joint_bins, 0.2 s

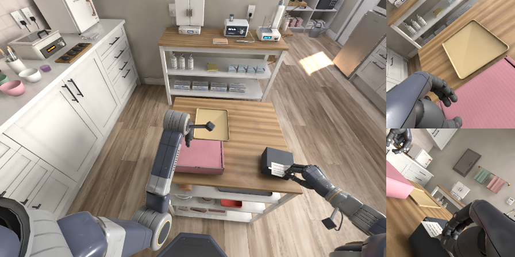R joints 98 75 -137 81 23 44 34, 410 -373 897, 53 32 -79, 67 41 62, 0, tips 19 41 124, 23 55 125, 6 48 122, -10 42 56, -22 42 51. L joints -38 28 22 94 -16 -90 12, 508 52 946, -12 -4 -99, -99 1 12, 24, tips 15 -27 124, 23 -67 126, 6 -66 125, -10 -40 66, -21 -39 60. Torso joints 654. Base. Head 4 50. Camera 111 4 1511, 64 5 -77, 7 -100 0

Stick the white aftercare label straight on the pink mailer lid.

129 135 130 134 130 129 134 0 126 129 128 128 128 128 128 129 129 128 129 127 128 128 128 128 127 128 129 128 128 128 65 128 128 128 128 128 128 128 128 128 128 128 128 128 128 128 128 128 128 128 128 128
